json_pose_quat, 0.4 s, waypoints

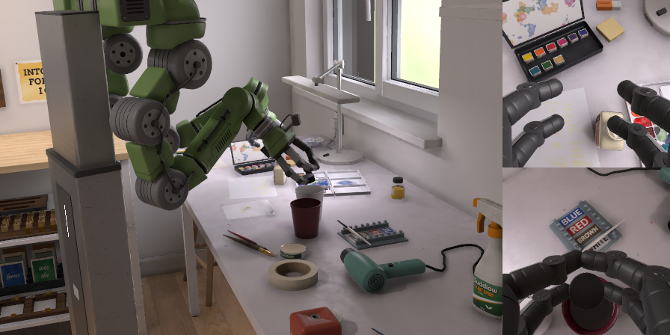R 390 -271 177, 52 -48 -71, -76 -65 -11, 0, tips 18 -8 140, 18 2 138, -18 21 146, -18 -22 146. L 556 216 148, 45 50 -74, 77 -64 3, 47, tips 18 34 146, 18 -29 145, -18 -29 145, -18 28 145. Base. Camera -527 -1574 649, 48 84 -27, 86 -51 -5
{"right": {"position": [0.390, -0.271, 0.177], "rotation": [0.113, 0.830, -0.405, 0.365], "gripper": 0.000, "thumb": [0.018, -0.008, 0.140], "index": [0.018, 0.002, 0.138], "middle": [-0.018, 0.021, 0.146], "ring": [-0.018, -0.022, 0.146]}, "left": {"position": [0.556, 0.216, 0.148], "rotation": [0.139, -0.842, -0.401, -0.333], "gripper": 0.047, "thumb": [0.018, 0.034, 0.146], "index": [0.018, -0.029, 0.145], "middle": [-0.018, -0.029, 0.145], "ring": [-0.018, 0.028, 0.145]}, "base": [0.000, 0.000, 0.000]}

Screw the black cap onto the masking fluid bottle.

{"right": {"gripper": 0.021, "thumb": [0.018, -0.018, 0.144], "index": [0.018, 0.015, 0.143], "middle": [-0.018, 0.011, 0.143], "ring": [-0.018, -0.011, 0.143]}, "left": {"position": [0.547, 0.148, 0.099], "rotation": [0.229, -0.757, -0.345, -0.506], "gripper": 0.058, "thumb": [0.018, 0.036, 0.146], "index": [0.018, -0.037, 0.147], "middle": [-0.018, -0.037, 0.147], "ring": [-0.018, 0.037, 0.147]}}
